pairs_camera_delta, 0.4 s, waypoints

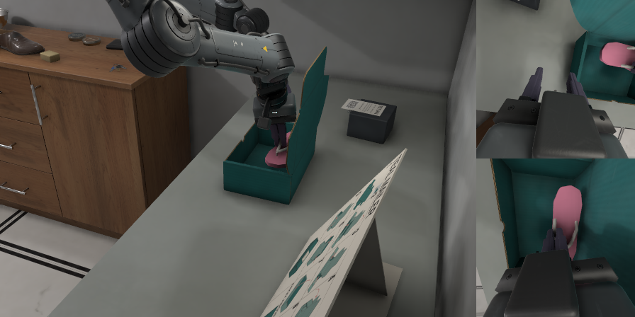R 104 -47 1160, 19 69 70, 98 -8 -19, 6. L 124 -180 1320, 41 85 34, -36 49 -79, 50. Base. Camera 670, 0 -85 -52

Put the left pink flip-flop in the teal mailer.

R: position x=+1 y=+52 z=+31 rotation rx=+0.0 ry=+0.1 rz=-0.2 grip=-6 | L: position x=+0 y=+0 z=-1 rotation rx=-0.1 ry=+0.0 rz=+0.0 | base forward=+0 left=+0 turn_left=+0.0
